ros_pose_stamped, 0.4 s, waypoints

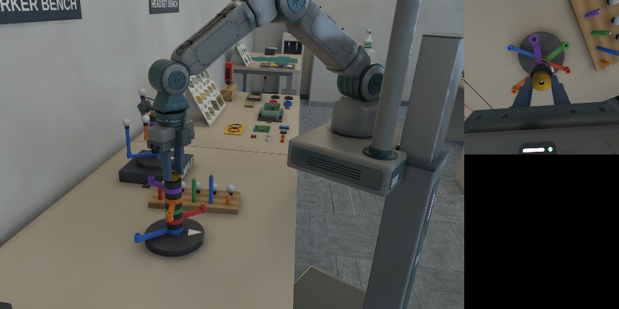R 251 597 187, -1 0 -100, 12 -99 0, 31. Base. Camera -360 1142 563, 58 -72 -37, -77 -63 3
pose: {position: {x: 0.2513, y: 0.5975, z: 0.1871}, orientation: {x: 0.998, y: 0.062, z: -0.005, w: 0.002}}
gripper: {position: 0.0308}
base: {forward: 0.0000, left: 0.0000, turn_left: 0.000}

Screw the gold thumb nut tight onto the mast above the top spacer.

pose: {position: {x: 0.2529, y: 0.5987, z: 0.1871}, orientation: {x: 0.916, y: -0.402, z: 0.001, w: 0.001}}
gripper: {position: 0.0211}
